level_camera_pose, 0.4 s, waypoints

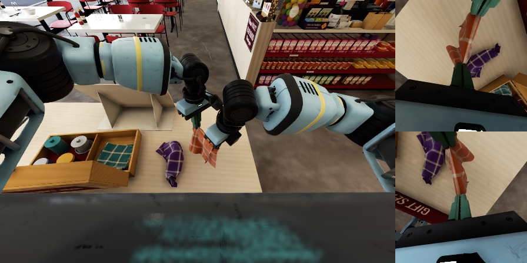R 66 409 270, -12 99 13, 77 1 64, 2. L -4 408 358, 4 100 -4, -77 1 -64, 2. Base. Head 0 52. Camera 624, 0 78 62, 100 0 0
R516602318488599513577501564002 L499602340504600496423501436002 B500500500 E500500

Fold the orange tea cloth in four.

R511601321486599509559501581001 L490601338505600497440501420000 E499500
